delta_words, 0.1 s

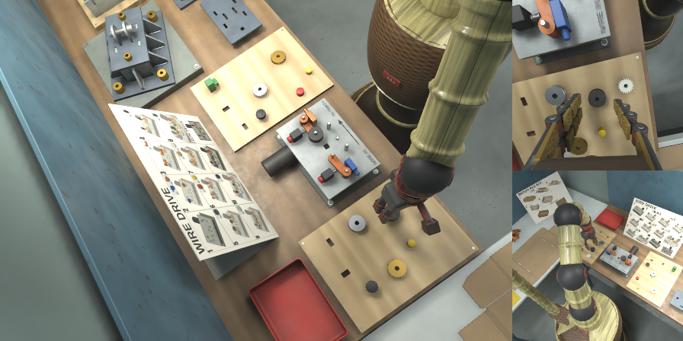R 178 939 207, 0 100 0, 93 0 38, 56. Camera 1007, -15 94 31, 99 15 0

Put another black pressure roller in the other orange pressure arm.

R down 3 near 1 tipaway 0
